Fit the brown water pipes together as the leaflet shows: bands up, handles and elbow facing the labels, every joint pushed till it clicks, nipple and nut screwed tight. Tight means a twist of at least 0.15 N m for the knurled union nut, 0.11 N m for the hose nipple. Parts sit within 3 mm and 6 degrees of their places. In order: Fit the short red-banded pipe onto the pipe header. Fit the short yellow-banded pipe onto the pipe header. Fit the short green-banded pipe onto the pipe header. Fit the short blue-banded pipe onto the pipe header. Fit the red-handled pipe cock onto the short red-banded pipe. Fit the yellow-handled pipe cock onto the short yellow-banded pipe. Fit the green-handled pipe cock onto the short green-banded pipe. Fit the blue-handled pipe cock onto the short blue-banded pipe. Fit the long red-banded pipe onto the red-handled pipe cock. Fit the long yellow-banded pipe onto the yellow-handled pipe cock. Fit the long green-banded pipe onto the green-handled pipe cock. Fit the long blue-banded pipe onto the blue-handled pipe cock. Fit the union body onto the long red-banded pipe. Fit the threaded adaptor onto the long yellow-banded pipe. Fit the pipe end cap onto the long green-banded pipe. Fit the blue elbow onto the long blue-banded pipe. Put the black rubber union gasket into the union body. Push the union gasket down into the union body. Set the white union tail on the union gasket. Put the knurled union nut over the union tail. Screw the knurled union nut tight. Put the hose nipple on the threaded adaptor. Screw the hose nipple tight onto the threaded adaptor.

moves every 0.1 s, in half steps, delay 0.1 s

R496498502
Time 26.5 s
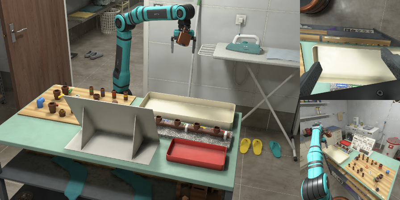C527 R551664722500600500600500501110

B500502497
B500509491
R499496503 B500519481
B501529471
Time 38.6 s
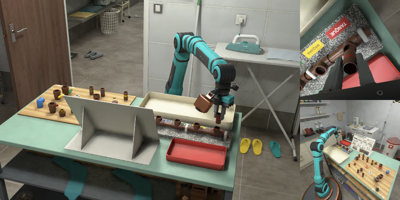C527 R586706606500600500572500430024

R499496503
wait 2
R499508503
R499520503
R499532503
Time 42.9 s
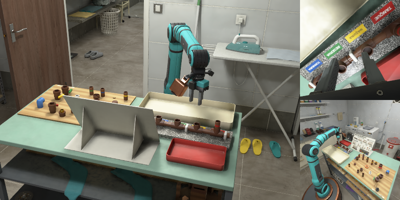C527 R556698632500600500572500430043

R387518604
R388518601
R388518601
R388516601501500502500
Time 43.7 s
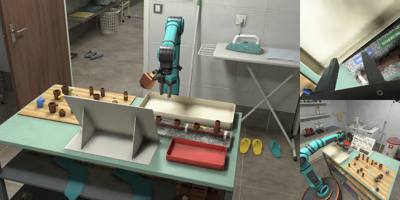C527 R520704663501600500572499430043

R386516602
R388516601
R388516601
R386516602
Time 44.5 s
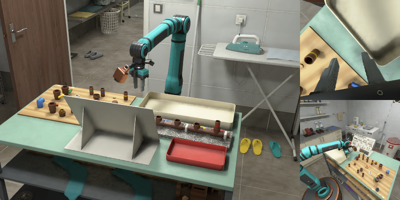C527 R484710695501600499572499430043

R408530582
R431534563
R456530541
R477520521
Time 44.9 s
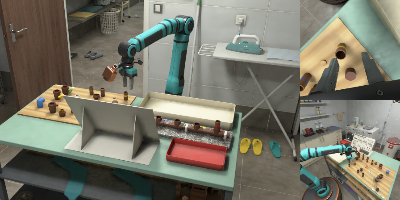C527 R470715707501600499572499430043

hold
hold
hold
hold
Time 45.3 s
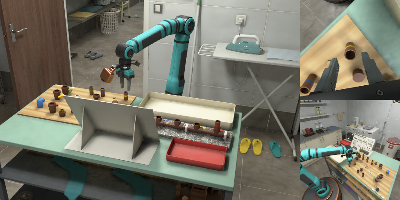C527 R467717709500600500572500430043

hold
hold
R502498499
hold
hold
R503498501
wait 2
R503510501
R504526503
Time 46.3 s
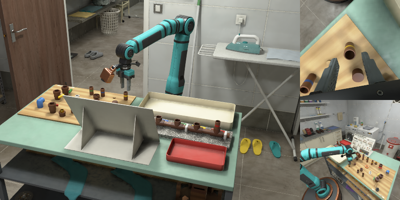C527 R468718708500600500572500430043

R504544503
R502554504
R501552502
R501544502
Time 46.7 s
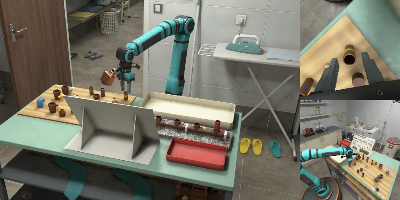C527 R468724709500600500572500430043

R501528502
hold
hold
R501498502500500500460
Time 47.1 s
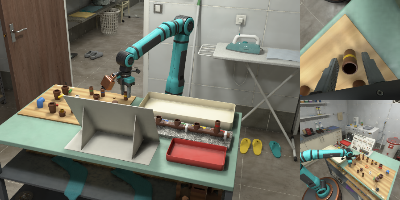C527 R468729709500600500572500430043

R503498501500500500460
R503498501500500500467
hold
R501494502
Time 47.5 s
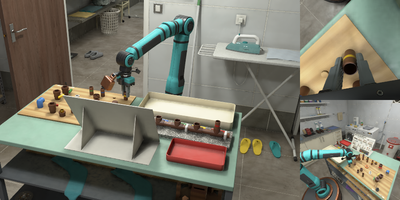C527 R468729709500600500572500430024

R502478499
R506460495
R527440474
R553430450
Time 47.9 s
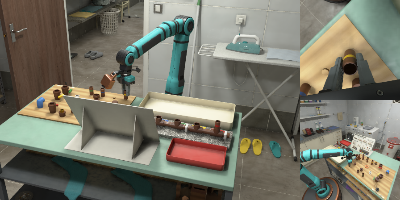C527 R469725708500600500572500430024

R577432423
R594442408
R603454399
R607464394
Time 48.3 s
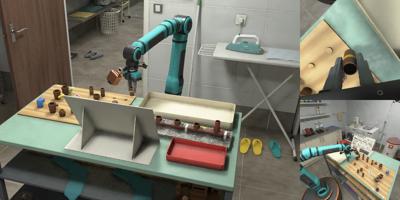C527 R482715694499600500572501430024

R610470391
R610474391
R612480390
R613484392
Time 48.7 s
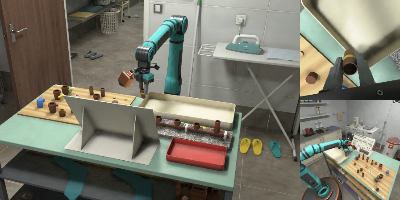C527 R499711677499600500572501430024

R613488392
R613492392
R610494391
R610496391
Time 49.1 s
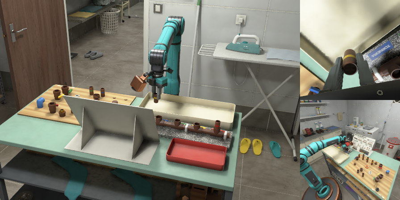C527 R517709660499600500572501430024

R612494390
R613492392
R613490392
R611488392
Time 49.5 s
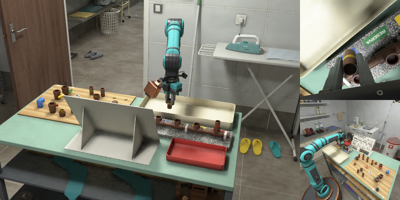C527 R534708642499600500572501430024

R610484391
R608484392
R605486395
R598494403
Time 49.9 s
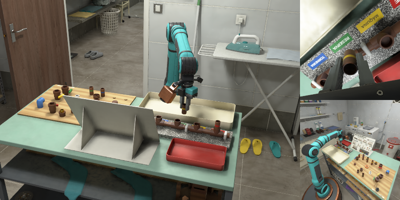C527 R551706625499600500572501430024

R577506423
R554516447
R531514473
hold
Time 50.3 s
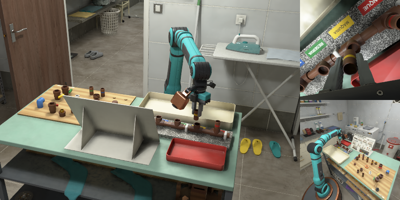C527 R562708614500600500572500430024

hold
R501500502
hold
hold
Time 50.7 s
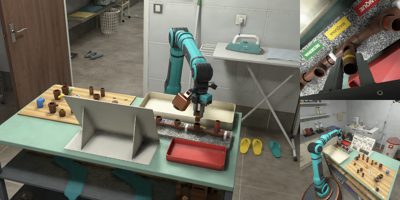C527 R563709614500600500572500430024

hold
hold
R500496504
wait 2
R498508505
R498522505
R498530505
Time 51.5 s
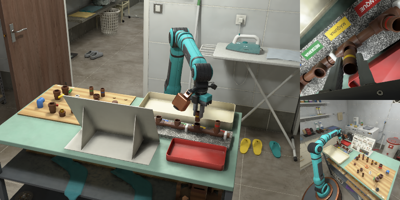C527 R562709614500600500572500430024

R500532504
R500530504
R500530504
R499530503
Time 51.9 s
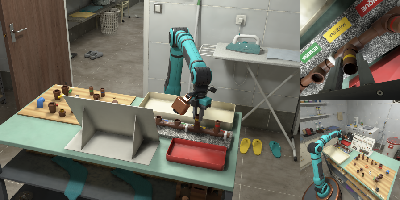C527 R562715614500600500572500430024

R499526503
R499518503
R500514504
R500504504
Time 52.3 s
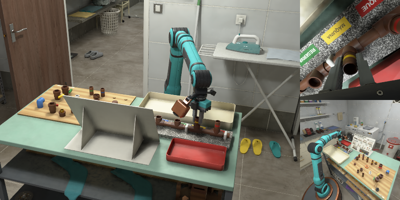C527 R562717614500600500572500430024

R500494504
R500490504
hold
hold
hold
R500496504
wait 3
R500496504500500500516
hold
hold
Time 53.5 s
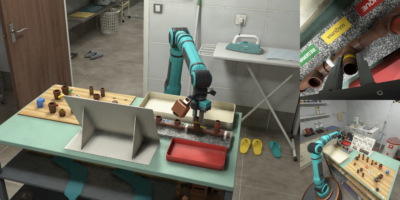C527 R562717614500600500572500430034

hold
R501490502
R499468503
R496440505
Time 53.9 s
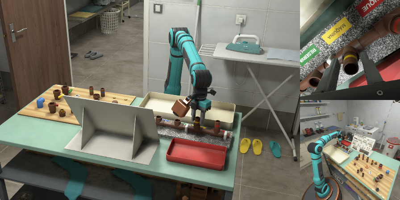C527 R562716614500600500572500430040

R489408510
R474392523
R444396545
R415418567
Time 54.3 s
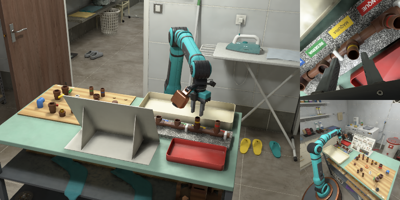C527 R559701617500600500572500430040

R392450583
R384478592
R380498594
R378508595501500502503
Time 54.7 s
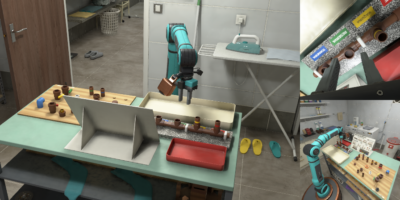C527 R541696630501600500572499430040

R378512595
R378514595
R378514595
R377514596
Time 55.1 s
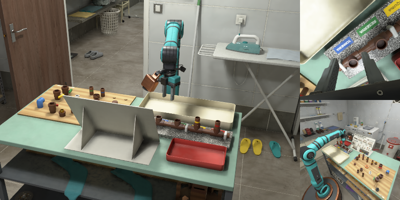C527 R522698644501600500572500430043

R377514596
R377516596
R378514595
R377514593
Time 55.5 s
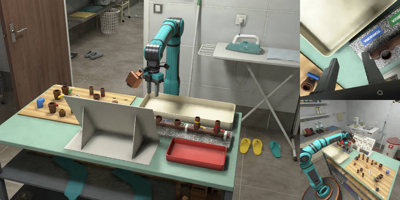C527 R502701659501600500572500430043

R377514593
R377514593
R377516596
R377514596
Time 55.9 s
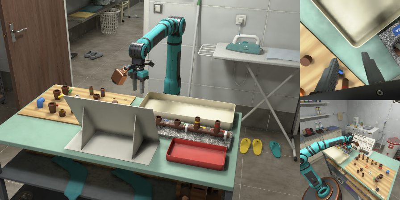C527 R483703674501600500572499430043

R377516596
R377514593
R377514593
R377516593
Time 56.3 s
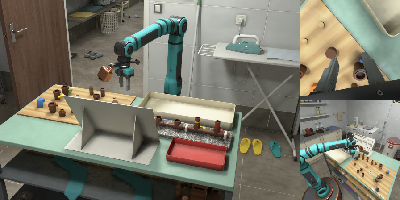C527 R463706688501600500572499430043

R376516594
R376516594
R376514594
R377514593
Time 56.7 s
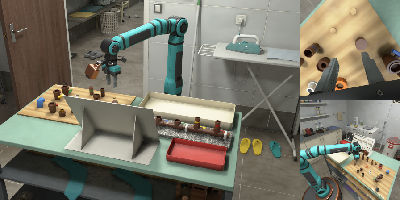C527 R444709703501600500572499430043

R377516593
R379518593
R384524590
R397528579
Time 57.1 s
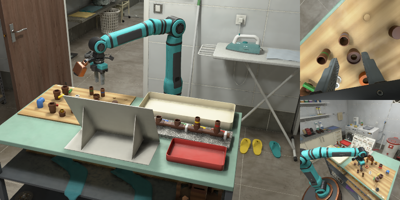C527 R424712717501600500572499430043

R422532559
R450530538
R476522519
hold
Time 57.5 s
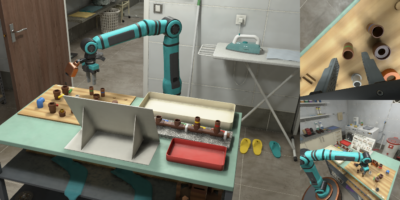C527 R414717725500600500572500430043

hold
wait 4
R504498498
hold
hold
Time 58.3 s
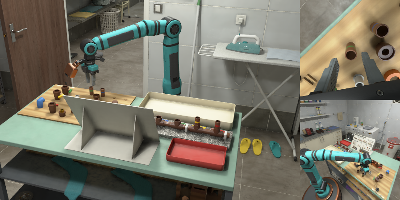C527 R414718725500600500572500430043

hold
R502510499
R502524499
R502542499
R502554499
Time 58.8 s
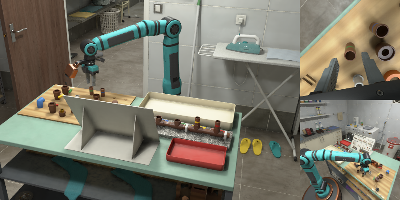C527 R414720725500600500572500430043

R502552499
R502544499
R503528501
hold
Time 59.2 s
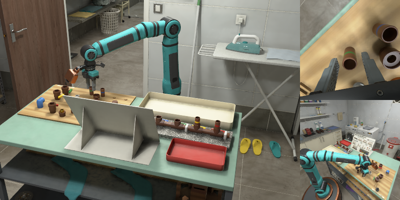C527 R414728725500600500572500430043

hold
R501498502498500501460
R500498500500500500460
R503498501500500500463
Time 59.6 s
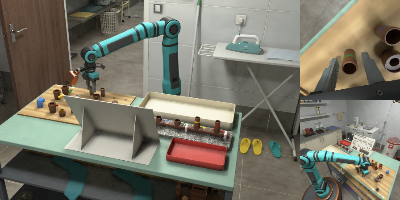C527 R414729725500600500572500430026

R502498499
R503494501
R502480499
R505460497
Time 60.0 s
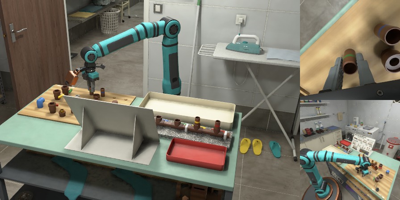C527 R414729725500600500572500430024

R518434479
R535418455
R556420426
R572430404
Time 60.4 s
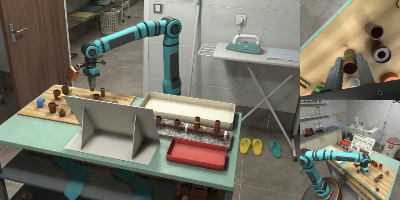C527 R418718719500600500572501430024

R583448391
R589458386
R594468386
R599472387
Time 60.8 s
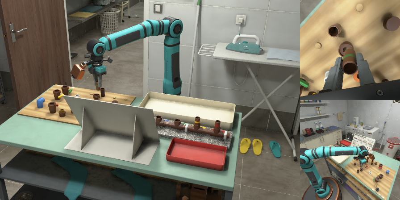C527 R431711702499600501572501430024

R604476392
R610480395
R613486400
R616490403
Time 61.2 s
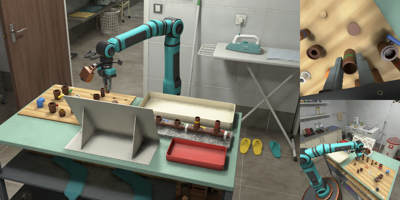C527 R448707685499600501572501430024

R621494407
R625498412
R628500417
R629502419
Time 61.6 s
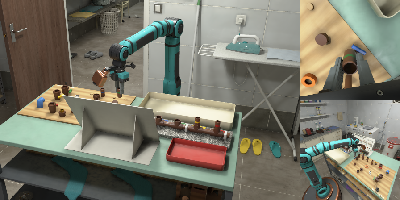C527 R467707670499600501572501430024

R630502421
R630502421
R630500421
R627498420
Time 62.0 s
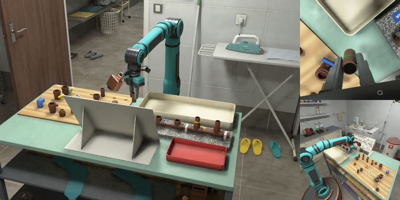C527 R487707657499600501572501430024

R627496420
R626496418
R626494416
R626490416
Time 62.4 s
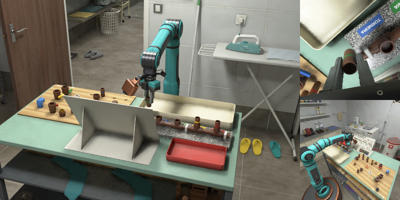C527 R507707644499600501572501430024

R625488415
R623488415
R619492417
R609500423
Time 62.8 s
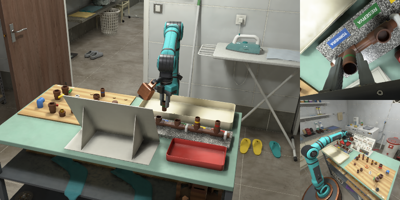C527 R527705631499600501572501430024

R586510439
R559518458
R532516479
hold
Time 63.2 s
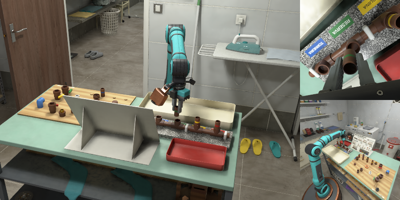C527 R538708622500600501572501430024

R504502500
hold
hold
hold
hold
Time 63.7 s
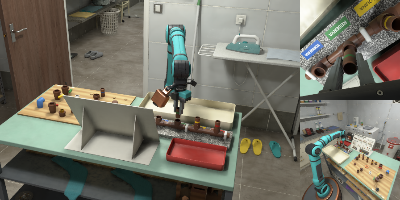C527 R539708622500600500572500430024

hold
R498496505
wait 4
R501510502
R501522502
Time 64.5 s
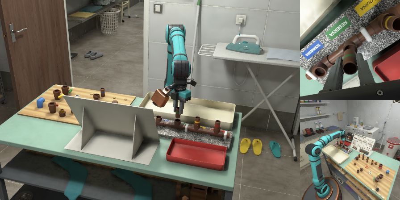C527 R539708622500600500572500430024

R501532502
R499534503
R499532503
R499530503
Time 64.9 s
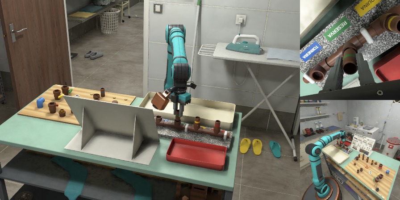C527 R539713622500600500572500430024

R499530503
R501528502
R501518502
R499516503500500500500
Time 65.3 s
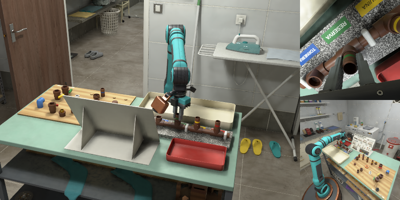C527 R539717622500600500572500430024

R499504503
R499494503
R499492503
hold
hold
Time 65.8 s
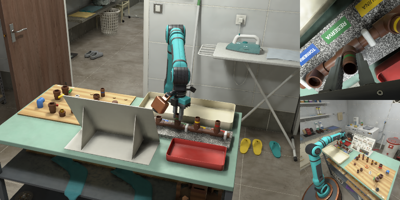C527 R539717622500600500572500430024

hold
R500496504
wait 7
R499496503500500500516
hold
hold
R501498502
